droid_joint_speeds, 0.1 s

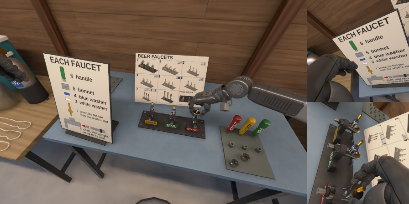R joints 67 72 -78 106 91 -48 -18, 440 -289 126, -1 -1 -100, 68 74 -1, 19, tips 15 31 123, 25 66 125, 5 65 124, -10 40 61, -21 41 55. L joints 88 61 -36 127 86 -115 57, 340 269 423, 0 0 -100, -100 0 0, 96, tips 15 12 123, 21 -106 124, 4 -106 125, -13 -107 122, -28 -104 102. Torso joints 384. Base. Head -9 45. Camera 70 -13 618, 69 -11 -71, -16 -99 0

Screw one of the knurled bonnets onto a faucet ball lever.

[-0.17, 0.02, 0.12, 0.49, -1.57, -0.26, 2.45, 0.95, -0.005, -0.058, 0.032, 0.007, 0.032, 0.012, 0.000, 0.032, 0.011, 0.000, 0.002, -0.013, 0.000, 0.000, 0.000, 0.00, 0.00, 0.00, 0.00, 0.00, 0.00, 0.00, 0.00, 0.000, 0.000, 0.000, 0.000, 0.000, 0.000, 0.000, 0.000, 0.000, 0.000, 0.000, 0.000, 0.000, 0.000, 0.000, 0.001, 0.000, 0.000, 0.00, 0.00, 0.00]
